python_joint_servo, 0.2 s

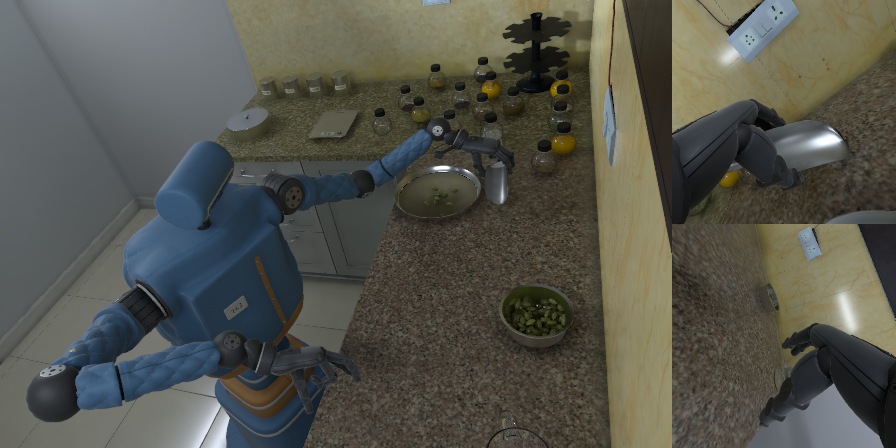R joints 136 44 -125 126 -138 35 -136, 556 -109 1011, 58 -6 -81, 42 87 24, 96, tips 17 -10 123, 29 104 124, 6 104 125, -13 40 66. L joints 12 57 47 76 66 -63 -24, 476 754 953, 42 8 -90, -87 -26 -43, 58, tips 17 -6 124, 27 -83 125, 6 -78 124, -14 -43 56. Torso joints 269. Camera 1104 -411 1900, -61 49 -62, 74 63 -23
right.servo_j([2.380, 0.764, -2.181, 2.197, -2.414, 0.603, -2.365])
right.gripper.move(0.096)
right.move_thumb(0.017, -0.010, 0.123)
right.move_index(0.029, 0.104, 0.124)
right.move_middle(0.006, 0.104, 0.125)
right.move_ring(-0.013, 0.040, 0.066)
left.servo_j([0.209, 1.000, 0.813, 1.333, 1.160, -1.104, -0.425])
left.gripper.move(0.058)
left.move_thumb(0.017, -0.006, 0.124)
left.move_index(0.027, -0.083, 0.125)
left.move_middle(0.006, -0.078, 0.124)
left.move_ring(-0.014, -0.043, 0.056)
torso.move(0.269)

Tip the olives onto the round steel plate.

right.move_thumb(0.017, -0.011, 0.123)
right.move_index(0.028, 0.104, 0.124)
right.move_ring(-0.014, 0.040, 0.067)
left.servo_j([0.266, 1.026, 0.762, 1.239, 1.234, -1.166, -0.385])
left.gripper.move(0.044)
left.move_thumb(0.019, -0.039, 0.120)
left.move_index(0.025, -0.062, 0.122)
left.move_middle(0.006, -0.062, 0.119)
left.move_ring(-0.013, -0.043, 0.057)
